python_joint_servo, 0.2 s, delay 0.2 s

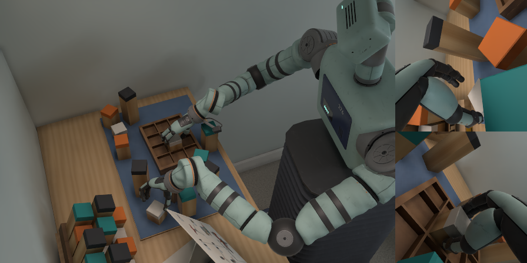R joints 30 34 -26 113 34 -83 49, 552 -189 71, 29 -14 -95, 93 28 24, 40, tips 13 12 105, 17 65 105, 4 65 105. L joints 64 27 -45 79 54 -78 28, 641 61 92, 23 25 -94, -74 67 0, 57, tips 13 -5 104, 18 -75 105, 3 -75 105. Torso joints 213. Base. Camera 641 716 1144, -12 -65 -75, -98 18 1
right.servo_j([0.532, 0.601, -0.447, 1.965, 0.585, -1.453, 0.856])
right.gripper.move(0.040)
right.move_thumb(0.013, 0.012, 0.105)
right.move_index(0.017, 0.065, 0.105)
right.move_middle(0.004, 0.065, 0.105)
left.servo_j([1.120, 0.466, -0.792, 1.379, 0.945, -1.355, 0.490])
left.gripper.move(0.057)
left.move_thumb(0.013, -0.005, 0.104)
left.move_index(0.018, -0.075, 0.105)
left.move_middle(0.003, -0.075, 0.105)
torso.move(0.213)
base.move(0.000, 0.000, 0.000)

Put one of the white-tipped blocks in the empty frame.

right.servo_j([0.530, 0.601, -0.448, 1.964, 0.582, -1.449, 0.855])
right.gripper.move(0.046)
right.move_thumb(0.013, 0.009, 0.105)
right.move_index(0.018, 0.068, 0.105)
right.move_middle(0.003, 0.068, 0.105)
left.move_thumb(0.013, -0.004, 0.104)
left.move_middle(0.003, -0.074, 0.105)
